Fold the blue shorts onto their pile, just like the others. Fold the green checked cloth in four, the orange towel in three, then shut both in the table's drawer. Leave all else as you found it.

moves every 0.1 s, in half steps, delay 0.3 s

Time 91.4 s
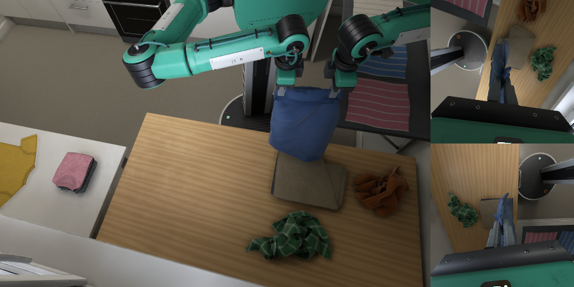C564 R533675375500600499510501599007e442635375 L570676371500600500491500400007e657630402

hold
hold
hold
hold
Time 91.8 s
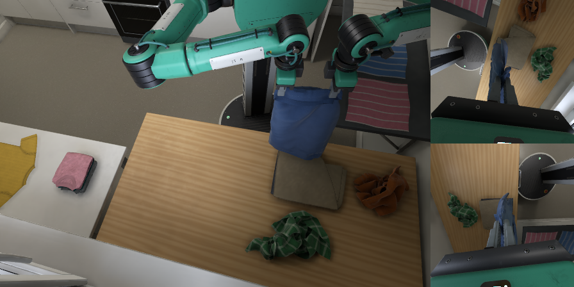C564 R533675375500600499510501599007e442635375 L570676371500600500491500400007e657630402

hold
hold
hold
hold
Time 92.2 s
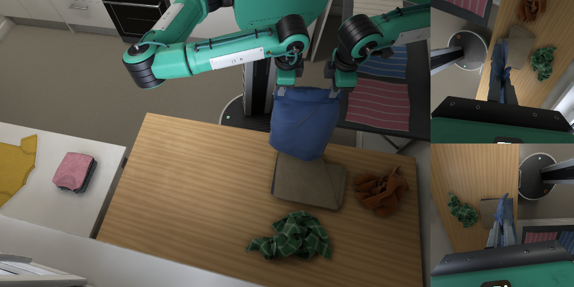C564 R533675375500600499510501599007e442635375 L570676371500600500491500400007e657630402

B500499499
B501492492
B503480480
B505465466
B506452453
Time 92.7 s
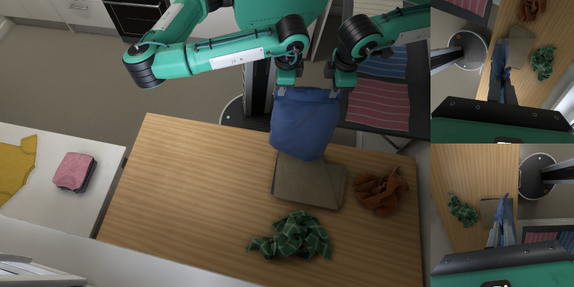C564 R533675375500600499511501599007e442635375 L570676371500600500491500400007e657630402

B506443444
B506439440
B507439440
L510494507498502501500 B506443443
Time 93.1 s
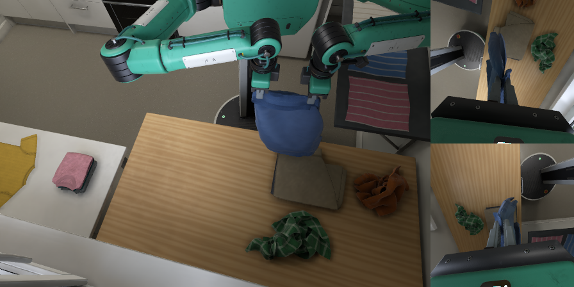C564 R512675373499600499519501598007e418635381 L548676366499600500482500402007e635629388

B505451451
B504463463
L510498503 B503477477
hold
